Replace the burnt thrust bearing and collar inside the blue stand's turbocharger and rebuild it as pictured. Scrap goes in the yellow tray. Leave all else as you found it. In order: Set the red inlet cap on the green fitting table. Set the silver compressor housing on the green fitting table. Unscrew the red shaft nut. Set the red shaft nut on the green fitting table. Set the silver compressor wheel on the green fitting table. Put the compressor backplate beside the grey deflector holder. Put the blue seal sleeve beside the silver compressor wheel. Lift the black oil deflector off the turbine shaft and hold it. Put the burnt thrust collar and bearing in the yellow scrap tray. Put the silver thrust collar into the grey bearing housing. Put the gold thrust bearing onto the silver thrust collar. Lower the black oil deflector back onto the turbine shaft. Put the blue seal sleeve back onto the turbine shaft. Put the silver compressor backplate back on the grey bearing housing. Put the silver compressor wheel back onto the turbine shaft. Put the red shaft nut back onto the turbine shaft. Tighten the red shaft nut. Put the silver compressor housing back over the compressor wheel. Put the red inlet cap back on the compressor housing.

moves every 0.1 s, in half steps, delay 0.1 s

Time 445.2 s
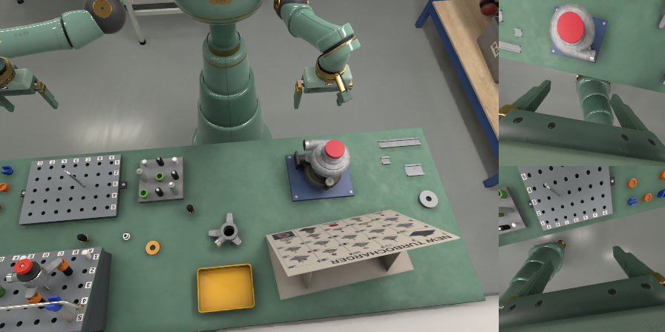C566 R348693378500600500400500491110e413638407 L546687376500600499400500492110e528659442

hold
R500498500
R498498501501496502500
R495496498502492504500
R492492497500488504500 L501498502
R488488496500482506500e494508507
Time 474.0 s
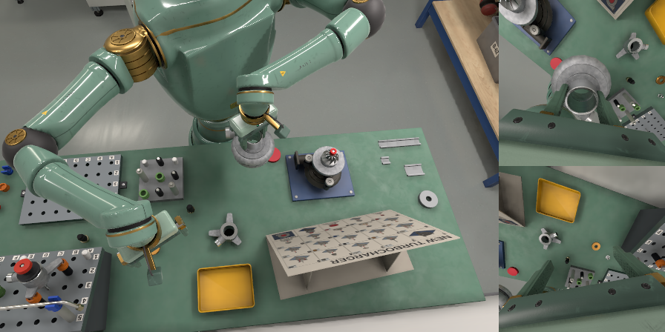C566 R449689279500600500418500442110e390646319 L499696351500600500418500442050e560627392

L437590500e451560464
L455598501e460564471
L468608502
L481610501
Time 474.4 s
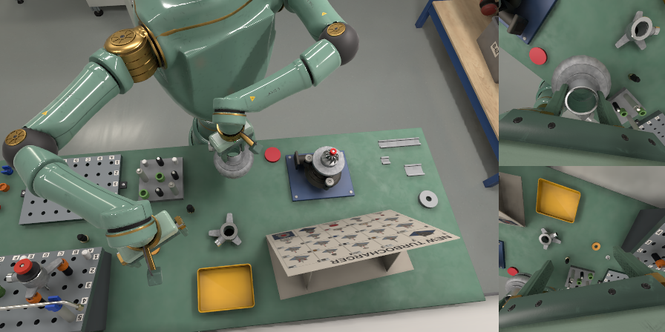C566 R449689279500600500418500442110e390646319 L486716351500600500418500442050e549639384

L492604501
L499588503
L502568504
L501544502
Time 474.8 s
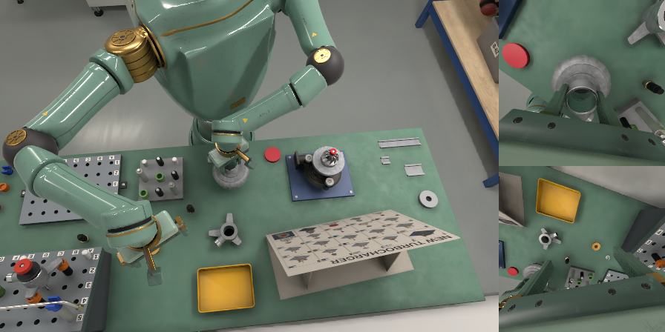C566 R450689279500600500418500442110e390646319 L484738351500600500419500442050e545654381

L501526502
L503510501
L501500502
hold
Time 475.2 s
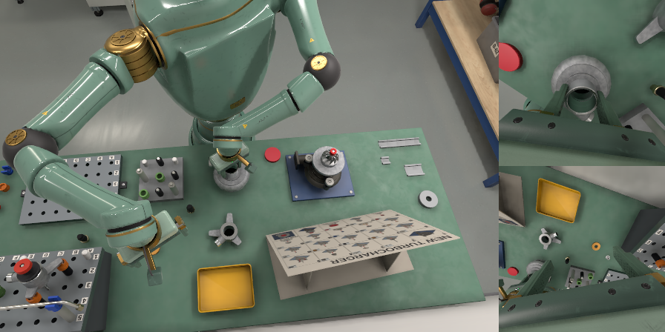C566 R450689279500600500418500442110e390646319 L484743351500600500418500442050e544659381

hold
L501500502500500500516
hold
hold
L500498500
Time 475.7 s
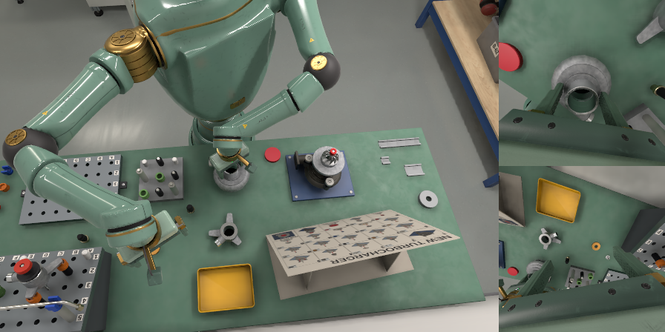C566 R449689279500600500418500442110e390646319 L484743351500600500418500442066e544659381

hold
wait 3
L501478502
L501450502
L503422501
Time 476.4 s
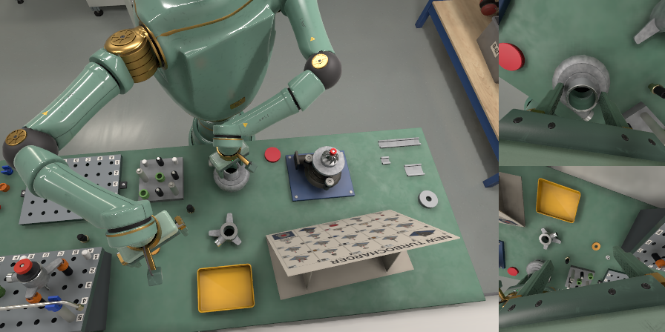C566 R450689279500600500418500442110e390646319 L484740351499600500418500442066e544658381

L506404500
L520398501
L536400503
L555412503
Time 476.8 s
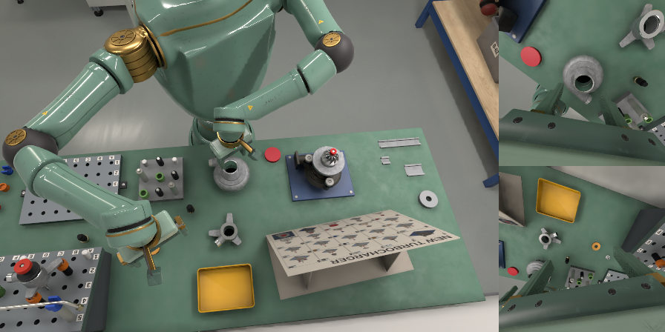C566 R449689279500600500418500442110e390646319 L487720351500600500418499442066e548645382

L574424502500500500463e561454533
L590440502e570472538
L597456503502500499500
L603472503
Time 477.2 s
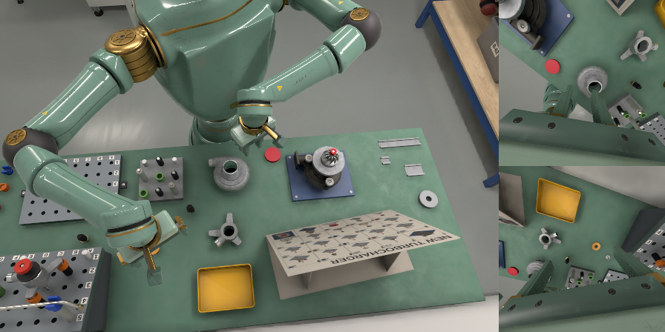C566 R450689279500600500418500442110e390646319 L503705351499600499419499442029e561634389

L607482503
L611490502
L609496502
L607500503
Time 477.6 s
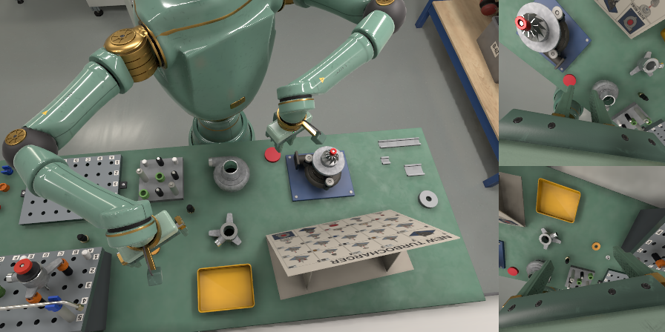C566 R450689279500600500418500442110e390646319 L526702351499600500418499442029e576633400

L607502503
L609502502
L606504504
L586520503
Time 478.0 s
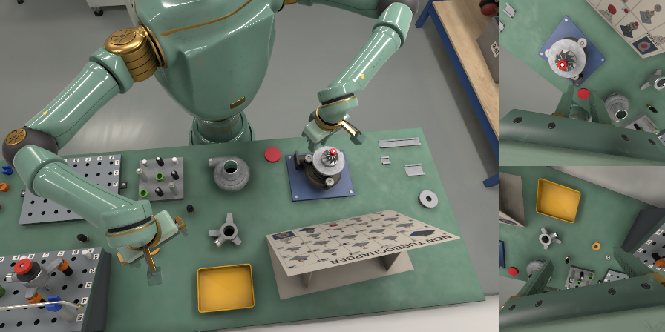C566 R450689279500600500418500442110e390646319 L549702352499600500419499442029e587636411

L564534502
L533540501
L511536500e504530500
L500528500
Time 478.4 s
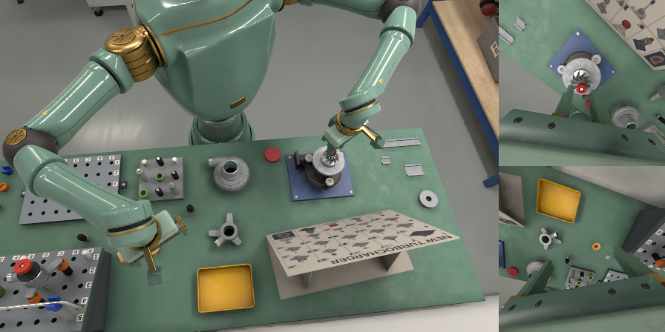C566 R450689279500600500418500442110e390646319 L561710352500600500418500442029e592644416

L498520501
hold
hold
hold
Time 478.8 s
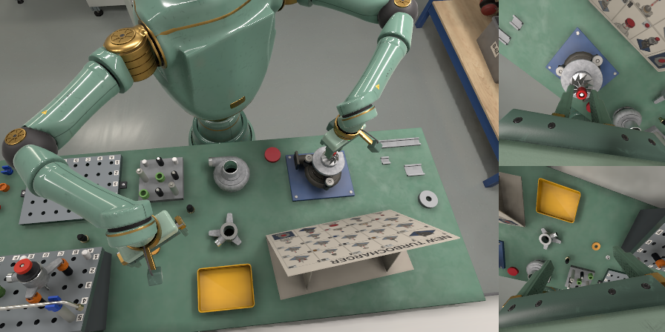C566 R450689279500600500418500442110e390646319 L561713352500600500419500442029e592646416

L501500502500546500500
L501500502500594500500
L501500502500612500500
L500500500500612500500
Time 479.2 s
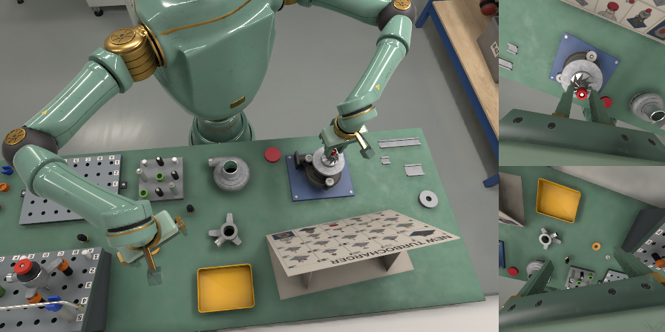C566 R450689279500600500418500442110e390646319 L561713352500600500402500482029e593648416

L500500500501614502500
L498500501501614502500
L498500501498614501500
L500500500498614501500
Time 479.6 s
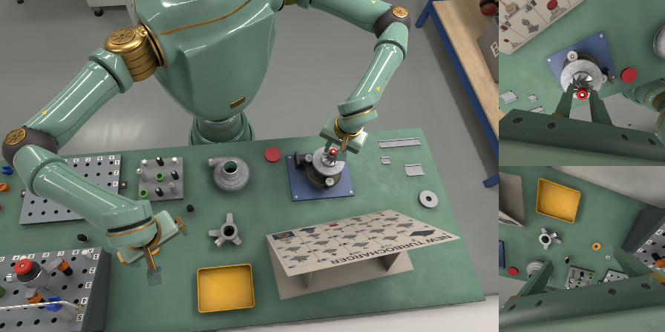C566 R450689279500600500418500442110e390646319 L561713352500600501420499561029e593654417

L501500502500614500500
L501500502500612500500
L498500501500612500500e498534501
L498498501498612501500
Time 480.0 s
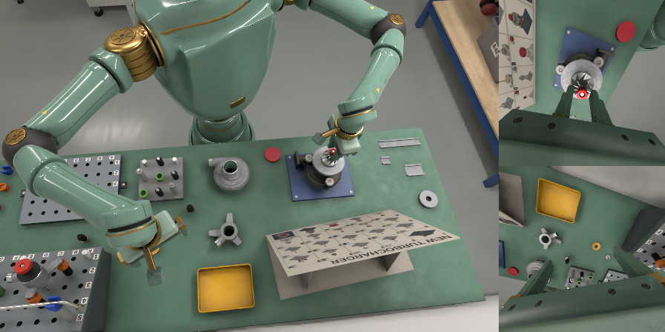C566 R450689279500600500418500442110e390646319 L561713352500600500492500600029e593661417

L500500500498614501500
L500498500500614500500
L501500502500612500500
L500500500500612500500e489536500
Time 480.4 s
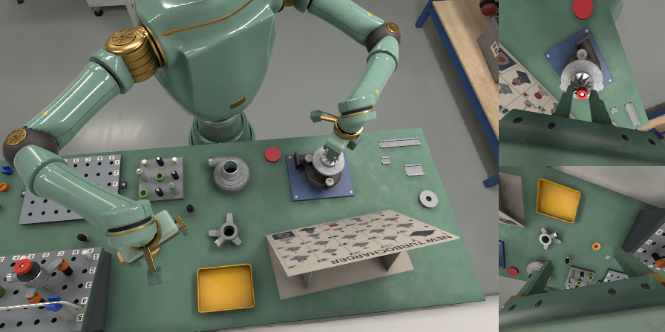C566 R450689279500600500418500442110e390646319 L561713352500600500569500572029e592667417

L500500500498614501500
L498500501498612501500
L499500503500612500500
L500500500500612500500
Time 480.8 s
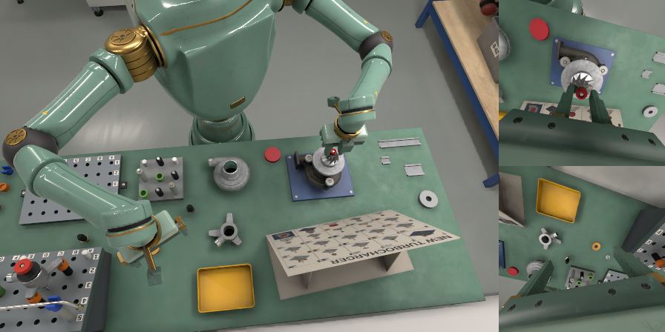C566 R450689279500600500418500442110e390646319 L561713352500600500600500497029e589674417

L500500500500614500500
L498500501500606500500
L501500502500568500500
hold
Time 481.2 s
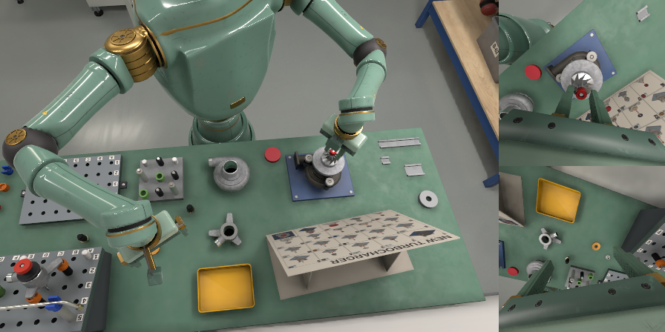C566 R450689279500600500418500442110e390646319 L561713352500600500569500428029e587680416

hold
L498500501500498500478
hold
L498498501500500500500
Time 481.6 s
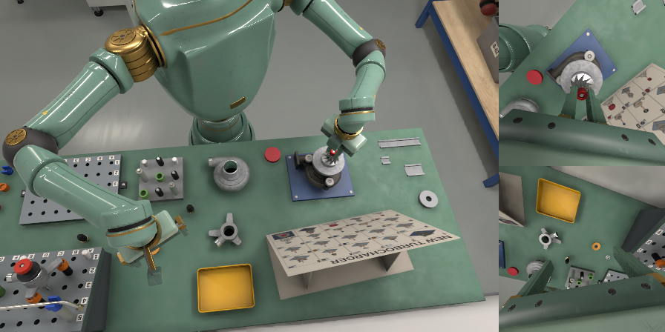C566 R450689279500600500418500442110e390646319 L561713352500600500566500425017e586681416

hold
L500498500500492500500
L500498500500454500500
L501498502500412500500
L501498502500390500500
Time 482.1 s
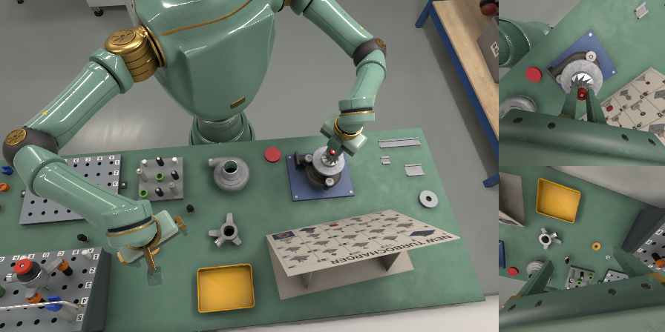C566 R450689279500600500418500442110e390646319 L561713352500600500576500435017e587679416

L501498502499386498500
L500498500499386498500
L500498500500386500500
L500498500500386500500
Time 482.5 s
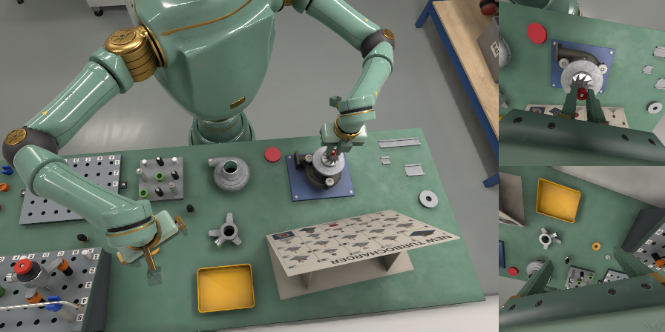C566 R449689279500600500418500442110e390646319 L561713352500600500599500511017e590672417

L500498500499388498500
L501498502501388497500e506474500
L501498502502386499500
L501498502500386500500
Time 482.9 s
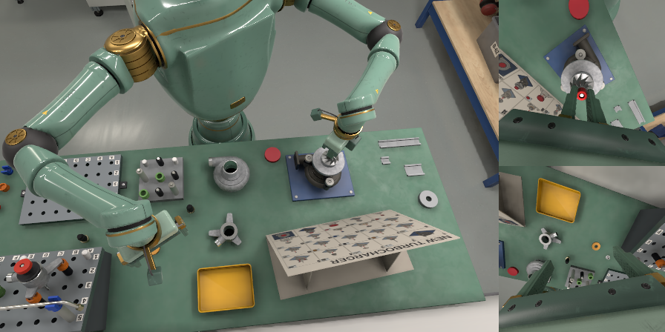C566 R449689279500600500418500442110e390646319 L561713352500600500559500581017e592665417

L501498502502388499500
L500498500502388499500
L500498500502386499500
L501498502502386499500
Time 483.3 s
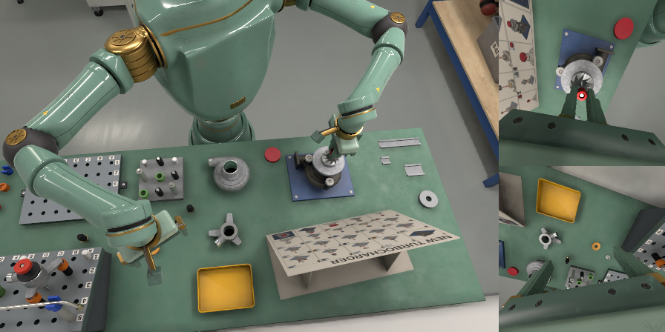C566 R449689279500600500418500442110e390646319 L561713352500600500479500598017e593659417

L501498502500388500500
L501498502499388498500
L500498500502386499500
L500498500502386499500
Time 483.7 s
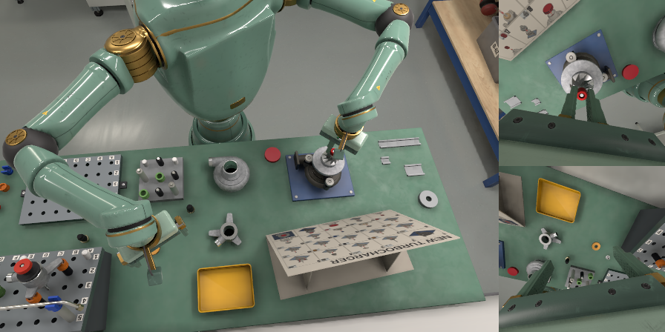C566 R450689279500600500418500442110e390646319 L561713352500600500413500550017e593652417

L498498501502388499500
L499498503500388500500
L501498502500388500500
L501498502500386500500e495474498
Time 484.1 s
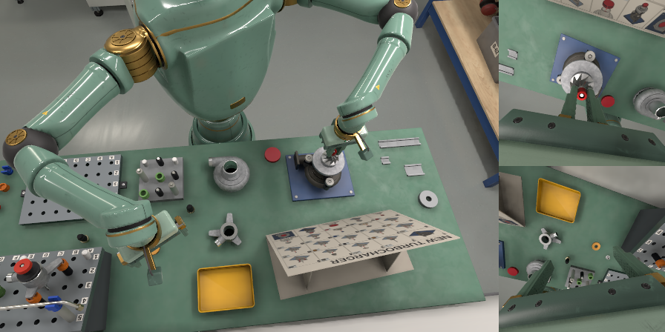C566 R450689279500600500418500442110e390646319 L561713352500600500405500469017e592645416

L500498500502386499500
L498498501502388499500
L498498501500396500500
L499498503500432500500
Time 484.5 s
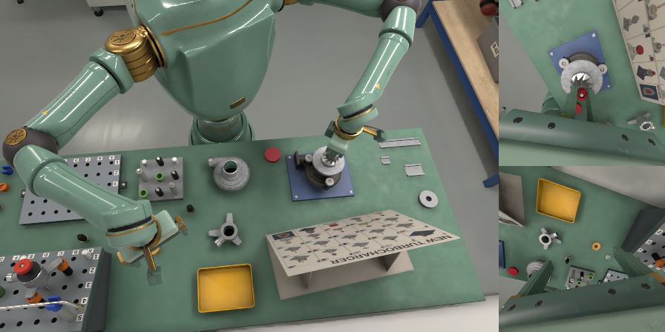C566 R450689279500600500418500442110e390646319 L561713352500600500469500405017e590637415

L500498500500474500500
L500498500
hold
L498498501500500500510
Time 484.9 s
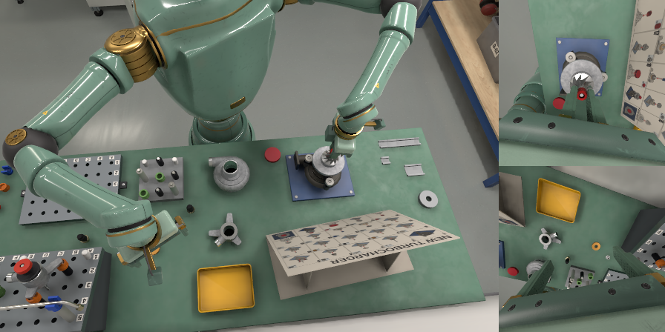C566 R450689279500600500418500442110e390646319 L561713352500600500489500401017e590636415

L498498501500500500509
hold
hold
L501500502500508500500
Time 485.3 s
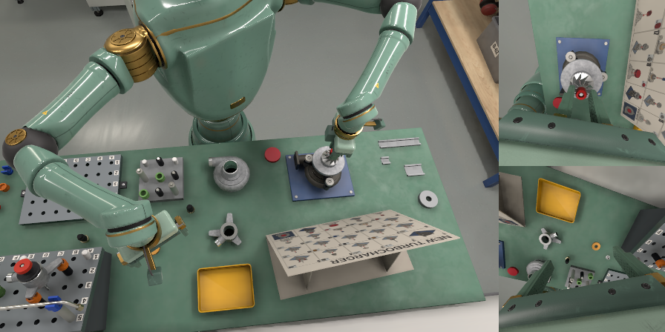C566 R450689279500600500418500442110e390646319 L561713352500600500489500401026e590636415

L501500502500546500500
L500498500500588500500
L501500502500610500500
L501500502500612500500
